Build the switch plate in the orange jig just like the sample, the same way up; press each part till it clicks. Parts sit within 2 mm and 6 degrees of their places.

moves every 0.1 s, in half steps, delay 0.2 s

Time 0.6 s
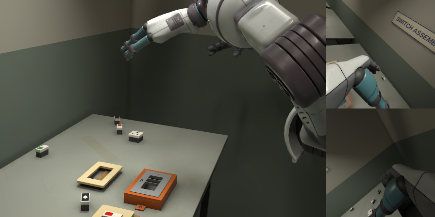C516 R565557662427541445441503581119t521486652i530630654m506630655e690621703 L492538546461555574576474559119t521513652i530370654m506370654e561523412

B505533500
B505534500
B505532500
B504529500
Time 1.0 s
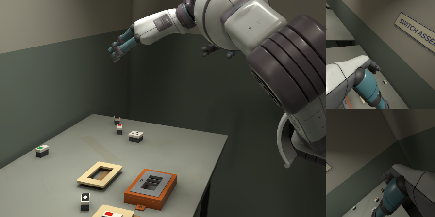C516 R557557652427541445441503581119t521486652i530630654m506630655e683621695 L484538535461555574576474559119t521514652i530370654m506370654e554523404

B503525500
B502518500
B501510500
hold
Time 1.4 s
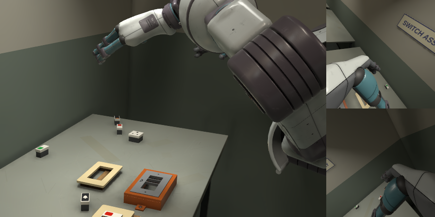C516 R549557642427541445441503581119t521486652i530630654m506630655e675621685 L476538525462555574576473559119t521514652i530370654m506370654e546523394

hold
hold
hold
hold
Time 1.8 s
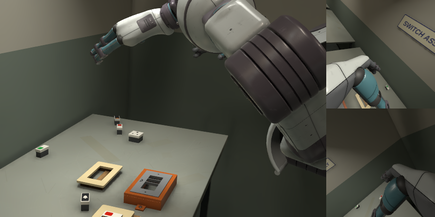C516 R549557641427541445441503581119t521486652i530630654m506630655e673621683 L475538525461555574576474559119t521514652i530370654m506370654e544524392

hold
Ri499500500m500494500
Ri496500500m500465495
Ri494500499m501435470
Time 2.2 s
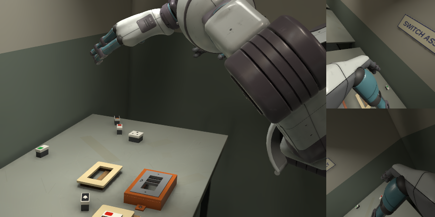C516 R548557641427541445441503581119t521486652i530630654m506630655e673621683 L475538524461555574576474559119t521514652i530370654m506370654e544523392

Ri493500499m502439449
Rm503465448
Rm502489469
hold
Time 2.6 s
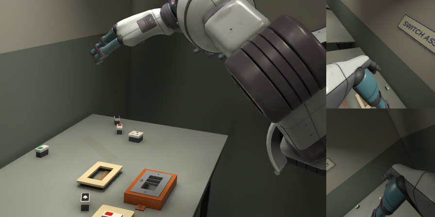C516 R548557641427541445441503581088t521486652i523629653m507560613e673621683 L475538525461555574576474559119t521514652i530370654m506370654e544523392

hold
hold
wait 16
R489508497503506497500t500501500i500491502
R474518495505510495500t500505501i500488502
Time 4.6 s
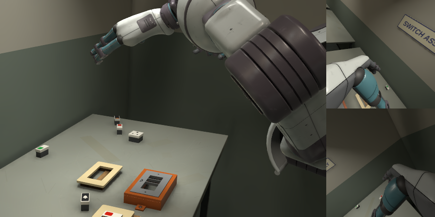C516 R548557641427541445441503581085t521486652i521629653m509555593e673621683 L475538525461555574576474559119t521514652i530370654m506370654e544523392

R456530492507516490500t500508501i500487501
R443538489509522487500t500510501i500489500
R428546487510526483500t500510500i500490500
R415552485511530480500t500510500i500490500
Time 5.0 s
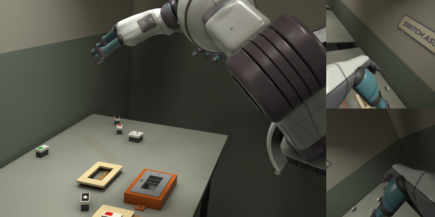C516 R543561641426546451446503584074t522491653i522617655m509555593e669618684 L476538525461555574576474559119t521514652i530370654m506370654e544523392

R407554480511532478500t500510500i500489500
R408554474511532478500t500511500i500494500
R410554467510532476500t500511500i500495500e347470481
R413554462508532477500t500511500i500496500e368436483
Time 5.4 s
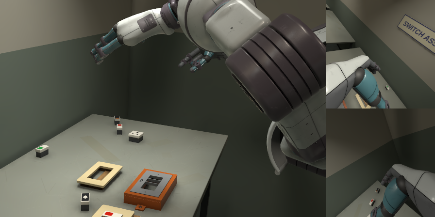C516 R527572639425559470465503594054t522504653i522604654m509555593e644614686 L475538525461555574576474559119t521514652i530370654m506370654e544523392

R418554461506534477500t500510500i501487499m500500498e386412484
R425554461506532476500t500499500i500499500m500500499e395402480
R438548463504528478500t500499500i500502500e412394477
R449544467501524481500t499500500m500500501e433380477
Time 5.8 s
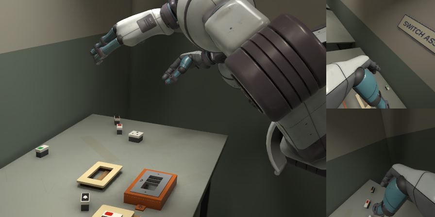C516 R509584633431571490488501599037t522518653i522595654m509555593e616604683 L475538525461555574576474559119t521514652i530370654m506370654e544523392

R456544469498524480500t500502500e440372473
R454548469498528478500t500502500e429368455
R452552468497530476500e421380441
R452556468497530476500e416404432
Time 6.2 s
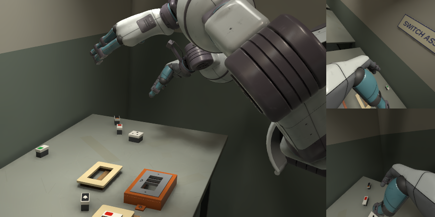C516 R498594626441581504507500600038t521518653i522597654m509555593e601580678 L475538525461555574576474559119t521514652i530370654m506370654e544523392

R456560471495528476500e422432430
R466558474495524481500e434446435
R481556483496518487500e455456450
R495548491498510492500e477470471
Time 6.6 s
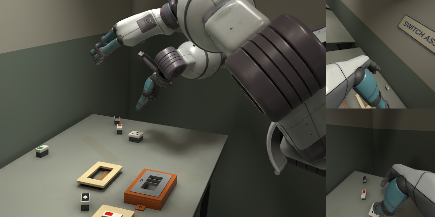C516 R488606620457589514529499596037t521519653i522597654m509555593e584559665 L475538524461555574576474559119t521514652i530370654m506370654e544523392

R501530496499504496500e494472485
R504518499e498488494
Re502494499
hold
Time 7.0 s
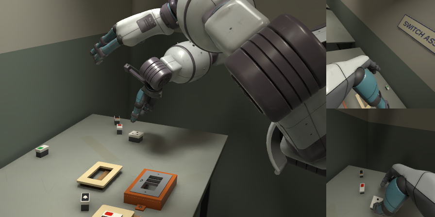C516 R486615618464592516538498593037t521519653i522597654m509555593e578552658 L475538524461555574576474559119t521514652i530370654m506370654e544523392

hold
R498518499e499492496
R496540499e495486491
R496558499e490504493
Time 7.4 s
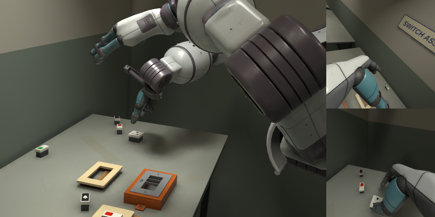C516 R487616618465592516538498593037t521519653i522597654m509555593e578551657 L475538525461555574576474559119t521514652i530370654m506370654e544523392

R494564502498500501500e489522499
R496562501e490528501
R498546501
R500522500
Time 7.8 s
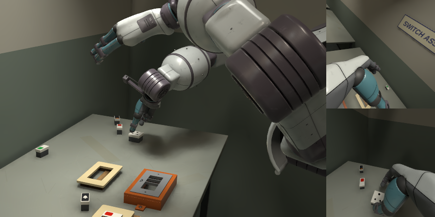C516 R486627618465592516538499593037t521519653i522597654m509555593e576552656 L475538524461555574576474559119t521514652i530370654m506370654e544523392

R500506500
hold
hold
hold
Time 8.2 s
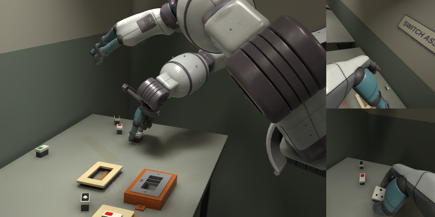C516 R485633618465592515538499593037t521519653i522597654m509555593e575555656 L475538525461555574576474559119t521514652i530370654m506370654e544524392

hold
Rt500503500i500497500
Rt500505500i500496500
Ri500496500
Rt500504500i500496500
Rt500504500i500496500
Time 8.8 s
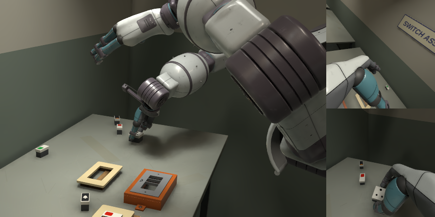C516 R485633618465592515538499593032t522522653i522594654m509555593e575555656 L475538525461555574576474559119t521514652i530370654m506370654e544524392

Ri500496500
Rt500504500i500496500
Rt500504500i500496500
Rt500504499
Rt501514497i502486497m500500497
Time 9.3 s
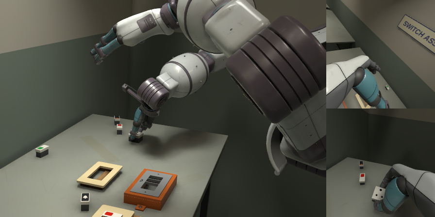C516 R485633618465592515538499593026t521526653i522590654m509555593e575555656 L475538525461555574576474559119t521514652i530370654m506370654e544524392

Rt502525494i504476494m500499496
Rt502527492i504473492m500499496
Rt502529492i504472492m500500496
Rm500500496
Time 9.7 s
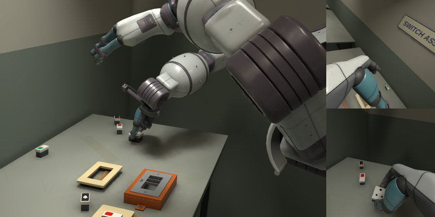C516 R485633618465592515538499593022t521529653i523588654m509554590e575555656 L475538525461555574576474559119t521514652i530370654m506370654e544524392

R500490500t503528492m500500496
R500474500m500500496
R501452496500498500500
R503436489500494500500m500500496e511460495
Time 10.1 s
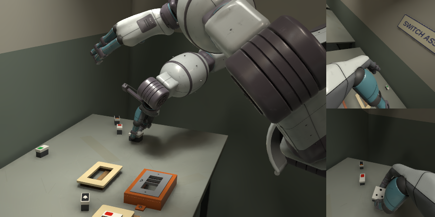C516 R485632618465592515538499593021t521529653i522588654m509554585e575555656 L475538525461555574576474559119t521514652i530370654m506370654e544524392

R506432469500486500500
R511442445500476500500
R514464425500468500500m500501498
R513484420500462500500
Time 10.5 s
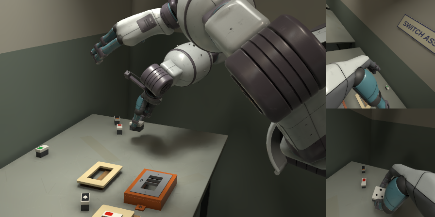C516 R486619614463592512531499595021t521529653i522588654m509554581e577548656 L475538525461555574576474559119t521514652i530370654m506370654e544523392

R512496418500462500500e495488489
R514500417500462500500e495486489
R514500415500462500500e492488488
R514500415500460500500e493492490
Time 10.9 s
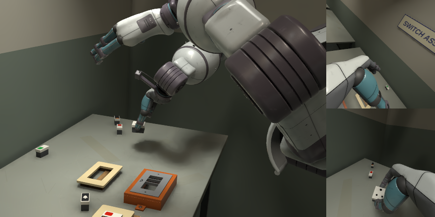C516 R489616597461592503505499600022t521529653i522588654m509555579e577545654 L475538525461555574576474559119t521514652i530370654m506370654e544523392

R514500417500462500500e491496490
R514500417498462501500e491498490
R512500418498462501500e490496488
R512500418499460498500e488500487
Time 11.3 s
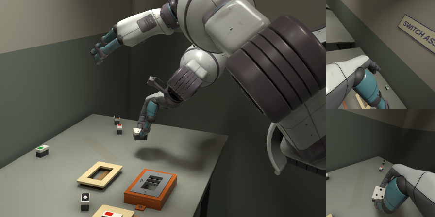C516 R491616579462592493478498597022t521529653i522588654m509555579e575542651 L475538525461555574576474559119t521514652i530370654m506370654e544523392

R512500418499460498500e488500487
R512500418498462501500e487498485
R514500417498462501500e485502483
R512500418498462501500e486502485
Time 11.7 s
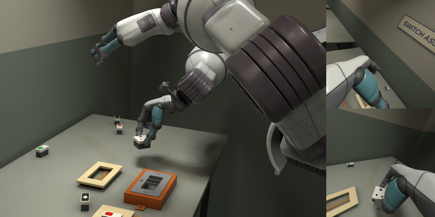C516 R494616561466593483451498587022t521529653i522588654m509555579e572542648 L475538525461555574576474559119t521514652i530370654m506370654e544523392

R512500416498462501500e483506484
R512500416498462501500e482504480
R512500416498462501500
R512500416500460500500
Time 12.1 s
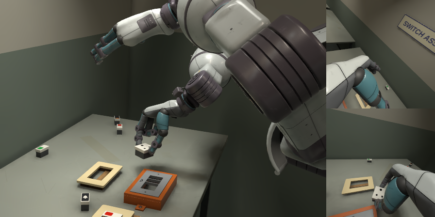C516 R497616543472592474430499571022t521529653i522588654m509555579e569542644 L475538525461555574576474559119t521514652i530370654m506370654e544523392

R510502418500462500500e480508481
R509500421498462501500e481508478
R509504427498466499500e480514481
R509512435498470499500e480516481
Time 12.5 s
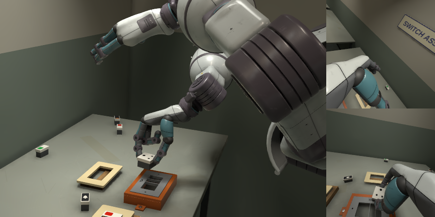C516 R499617525480593468413498549022t521529653i522588654m509555579e564543638 L475538525461555574576474559119t521514652i530370654m506370654e544523392

R505520453498478501500e481522485
R501528475498488501500e485526492
R500524492e491520498
R500514500e497512503
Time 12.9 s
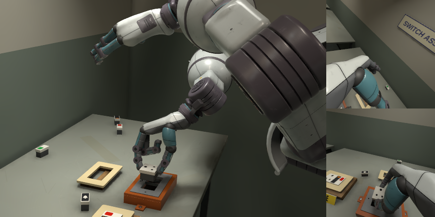C516 R501619513487593464405499531022t521529653i522588654m509555579e560546634 L475538524461555574576474559119t521514652i530370654m506370654e544523392

Re501502502
hold
hold
R502500501
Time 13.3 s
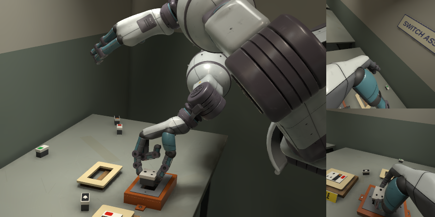C516 R501622512487592464405499531022t521529653i522588654m509555579e559548634 L475538525461555574576474559119t521514652i530370654m506370654e544523392

R505504503499502498500
R505508503
R502514501
R500516500t504528492m500501500
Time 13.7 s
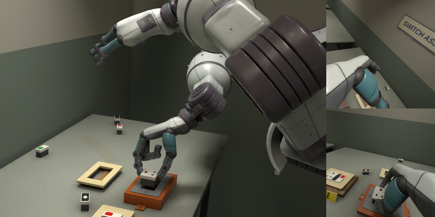C516 R502622513488592463405500532022t521529653i522588654m509555579e559548634 L475538525461555574576474559119t521514652i530370654m506370654e544523392

R500516500
R500514500
R501514502
R500512500
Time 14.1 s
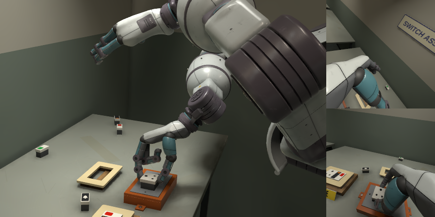C516 R502626513488592463405500532022t522529653i522588654m509556579e558550634 L475538525461555574576474559119t521514652i530370654m506370654e544523392

R500510500
R500506500
hold
hold
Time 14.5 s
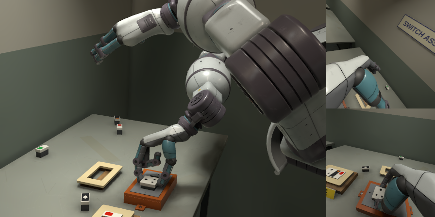C516 R502628513488592463405500532022t522529653i522588654m509556579e557552634 L475538525461555574576474559119t521514652i530370654m506370654e544523392

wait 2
Rt501514497i502485497
Rt499500500i500499500
Rt500499500i500501500
hold
Rt501500500i500501500
hold
Rt500495500i499504500m500500501
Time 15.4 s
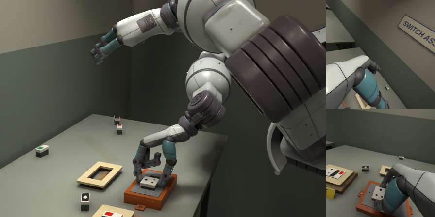C516 R502628513488592463405500532026t522527653i522590654m509556579e557553634 L475538525461555574576474559119t521514652i530370654m506370654e544523392

Rt500493500i500506500m500499506
Rt500495500i500505500m500498509
Rt500498500i500501500m500498509
R500492500m500500507e503486497
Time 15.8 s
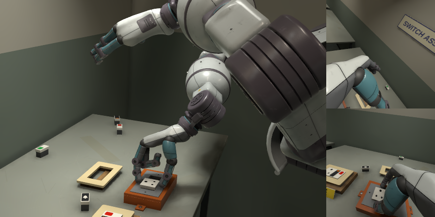C516 R502628513488592463405500532033t522522653i522595655m509555583e557553634 L475538525461555574576474559119t521514652i530370654m506370654e544523392

R500476500m500500505
R513468494
R534472486501498502500
R545490481e497488490
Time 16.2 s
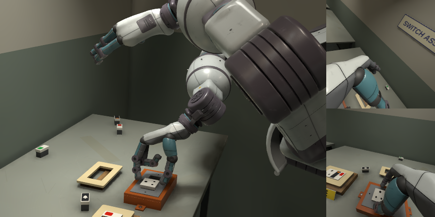C516 R502625513488592463405500532033t522521653i522595655m509554592e558550634 L475538525461555574576473559119t521514652i530370654m506370654e544524392

R539508483e492496488
R524518489e492506492
R510522493499500496500e493512496
R503522495498500492500e494516500
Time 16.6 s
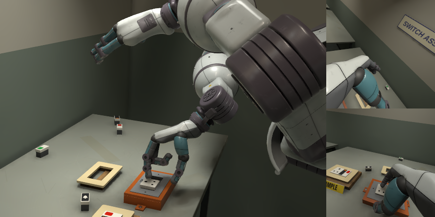C516 R510624509487592464405499531033t522521653i522595655m509554592e558548632 L475538525461555574576474559119t521514652i530370654m506370654e544523392

R499518496497500490500e496512499
R499524496497500490500
R499532496497498488500
R498536494
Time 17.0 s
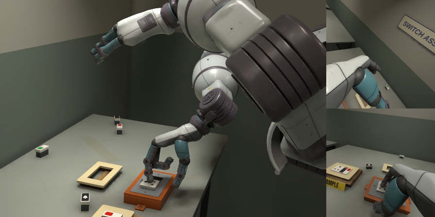C516 R511626509490592462405502531033t522521653i522595654m509554593e557550632 L476538525461555574576474559119t521514652i530370654m506370654e544523392

R500536494i499500501
hold
hold
R501526496499500490500t499498500i498504501
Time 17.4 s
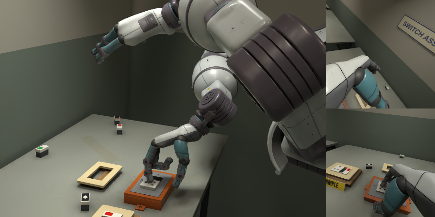C516 R510626509490592462405502531033t522521653i522594654m509554593e557551632 L476538525461555574576474559119t521514652i530370654m506370654e544523392

R501518498498500494500i498504502
R499510498499500496500i498504501
R498500501499498498500t500499500i499505501e504496505
R497482503e510482506
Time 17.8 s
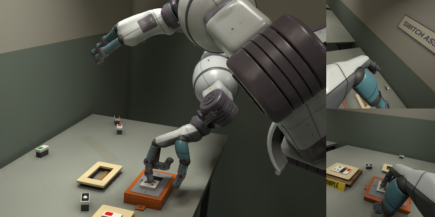C516 R511626509488592462405501532034t521519653i521594655m509554593e557550632 L476538524461555574576474559119t521514652i530370654m506370654e544523392

R496462507499498496500i499505500e518472512
R494440523503492497500i500499499
R489432541506484498500i501498499
R479446566510474497500
